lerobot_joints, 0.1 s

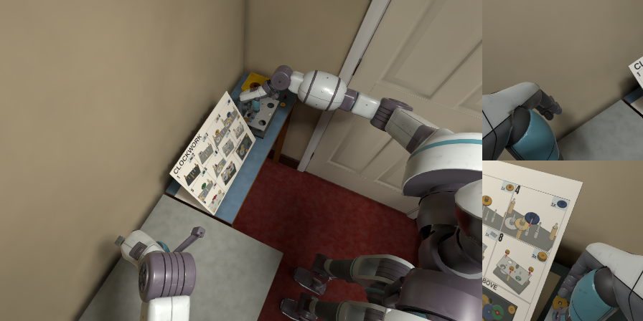R joints 26 52 -14 88 74 -56 -2, 678 -450 891, -4 33 -94, 99 16 2, 7, tips 21 38 153, 24 76 155, 9 54 82. L joints 81 66 -67 128 55 -80 61, 596 249 1149, 0 0 -100, -100 0 0, 119, tips 21 14 152, 30 -130 154, 6 -130 154. Torso joints 553. Base. Camera 347 257 1897, 21 -43 -88, -88 -47 2
{"right_j1.pos": 26.3, "right_j2.pos": 52.3, "right_j3.pos": -14.1, "right_j4.pos": 87.7, "right_j5.pos": 74.2, "right_j6.pos": -56.1, "right_j7.pos": -2.0, "right_grip.pos": 6, "right_thumb_x.pos": 20.6, "right_thumb_y.pos": 38.3, "right_thumb_z.pos": 153.4, "right_index_x.pos": 24.0, "right_index_y.pos": 76.4, "right_index_z.pos": 155.2, "right_middle_x.pos": 8.8, "right_middle_y.pos": 54.3, "right_middle_z.pos": 81.5, "left_j1.pos": 81.4, "left_j2.pos": 65.7, "left_j3.pos": -67.4, "left_j4.pos": 128.4, "left_j5.pos": 54.8, "left_j6.pos": -80.4, "left_j7.pos": 61.2, "left_grip.pos": 100, "left_thumb_x.pos": 21.4, "left_thumb_y.pos": 13.6, "left_thumb_z.pos": 151.9, "left_index_x.pos": 29.9, "left_index_y.pos": -129.7, "left_index_z.pos": 153.6, "left_middle_x.pos": 5.8, "left_middle_y.pos": -130.2, "left_middle_z.pos": 154.5, "t1.pos": 553.5, "forward.pos": 0.0, "left.pos": 0.0, "turn_left.pos": 0.0}

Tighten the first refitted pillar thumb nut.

{"right_j1.pos": 21.7, "right_j2.pos": 52.5, "right_j3.pos": -12.4, "right_j4.pos": 94.4, "right_j5.pos": 58.5, "right_j6.pos": -52.6, "right_j7.pos": 21.4, "right_grip.pos": 0, "right_thumb_x.pos": 23.1, "right_thumb_y.pos": 56.9, "right_thumb_z.pos": 148.3, "right_index_x.pos": 26.5, "right_index_y.pos": 58.6, "right_index_z.pos": 149.2, "right_middle_x.pos": 8.7, "right_middle_y.pos": 54.3, "right_middle_z.pos": 79.0, "left_j1.pos": 81.4, "left_j2.pos": 65.7, "left_j3.pos": -67.4, "left_j4.pos": 128.4, "left_j5.pos": 54.8, "left_j6.pos": -80.4, "left_j7.pos": 61.2, "left_grip.pos": 100, "left_thumb_x.pos": 21.4, "left_thumb_y.pos": 13.5, "left_thumb_z.pos": 151.9, "left_index_x.pos": 29.9, "left_index_y.pos": -129.6, "left_index_z.pos": 153.6, "left_middle_x.pos": 5.8, "left_middle_y.pos": -130.1, "left_middle_z.pos": 154.5, "t1.pos": 553.4, "forward.pos": 0.1, "left.pos": 0.0, "turn_left.pos": 0.0}
